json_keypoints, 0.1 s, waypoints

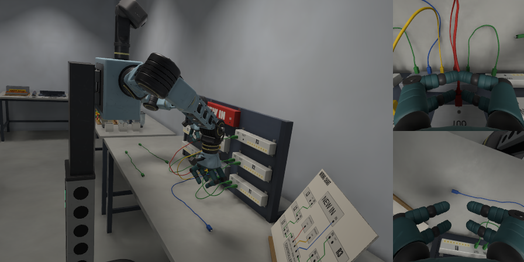R 288 -402 173, 2 1 -100, -30 95 0, 24, tips 19 -20 109, 19 20 109, -19 20 109, -19 -20 109. L 473 65 189, 5 0 -100, 0 100 0, 0, tips 19 5 108, 19 -5 107, -19 -11 108, -19 11 108. Base. Camera -184 -1214 589, 44 87 -22, 90 -43 9
{"right": {"points": [285.9, -402.9, 293.2, 295.0, -422.7, 173.2, 281.8, -380.6, 173.4], "thumb": [18.6, -20.2, 108.8], "index": [18.6, 20.1, 108.7], "middle": [-18.6, 20.3, 109.2], "ring": [-18.6, -20.0, 109.1]}, "left": {"points": [467.7, 65.1, 308.4, 473.4, 75.0, 188.5, 473.4, 55.0, 188.6], "thumb": [18.6, 4.8, 107.6], "index": [18.6, -5.3, 107.2], "middle": [-18.6, -10.9, 107.6], "ring": [-18.6, 11.0, 107.5]}, "base": [0.0, 0.0, 0.000]}

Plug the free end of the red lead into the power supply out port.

{"right": {"points": [285.7, -402.6, 293.4, 294.9, -422.8, 173.3, 281.6, -379.9, 173.5], "thumb": [18.6, -20.7, 108.5], "index": [18.6, 20.3, 108.7], "middle": [-18.6, 20.7, 109.4], "ring": [-18.6, -20.6, 108.9]}, "left": {"points": [476.7, 67.1, 310.5, 481.1, 76.8, 190.6, 480.8, 56.5, 190.7], "thumb": [18.6, -9.3, 94.0], "index": [18.6, 14.4, 87.2], "middle": [-18.6, 10.0, 87.6], "ring": [-18.6, -10.0, 86.1]}, "base": [0.5, -0.4, 0.000]}
